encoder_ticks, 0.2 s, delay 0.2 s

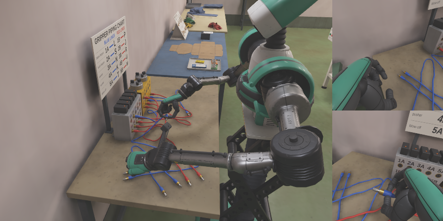R joints 15 39 -42 126 19 -59 68, 413 -29 151, 8 50 -86, 100 -1 9, 0, tips 17 36 105, 19 57 107, 7 45 63, -10 43 56, -22 41 51. L joints 70 92 -91 111 107 -27 11, 433 322 180, -1 -50 -87, -100 3 -1, 13, tips 18 -27 106, 17 -67 108, 6 -43 74, -10 -40 66, -22 -39 59. Torso joints 390. Base. Camera 232 952 818, 16 -84 -53, -98 -18 0
2219,2496,1572,3487,2259,1372,2818,0,17,36,105,19,57,107,7,45,63,-10,43,56,-22,41,51,2849,3093,1015,3310,3262,1746,2177,13,18,-27,106,17,-67,108,6,-43,74,-10,-40,66,-22,-39,59,390,0,0,2048

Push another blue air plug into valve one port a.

2187,2335,1558,3454,1947,1189,3011,0,21,54,94,23,38,94,7,45,63,-10,43,56,-22,42,51,2849,3093,1015,3309,3262,1747,2177,13,18,-27,106,17,-67,108,6,-43,74,-10,-40,66,-22,-39,59,390,0,0,2048
